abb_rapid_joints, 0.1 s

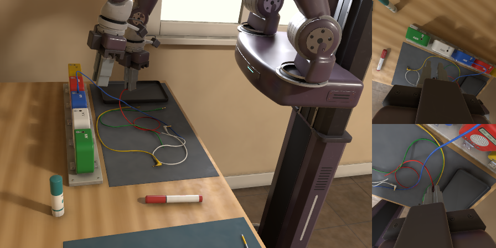R joints -12 37 30 84 0 27 -35, 476 -100 95, 3 0 -100, 74 -67 2, 5. L joints -9 27 31 71 -6 41 35, 557 129 213, 19 4 -98, 38 -93 3, 18. Torso joints 811. Camera 511 1019 602, -18 -85 -49, -98 14 11
T_ROB_R: MoveAbsJ [-12.3,36.7,30.4,84.0,-0.4,27.1,-35.1], vmax, fine, tool0;
T_ROB_R: g_MoveTo 4.8;
T_ROB_L: MoveAbsJ [-8.6,27.0,31.5,70.7,-6.0,40.6,35.2], vmax, fine, tool0;
T_ROB_L: g_MoveTo 17.8;
Set_torso [811.2];

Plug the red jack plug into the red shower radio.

T_ROB_R: MoveAbsJ [-11.3,30.9,33.1,88.5,-0.8,17.1,-31.3], vmax, fine, tool0;
T_ROB_R: g_MoveTo 0.2;
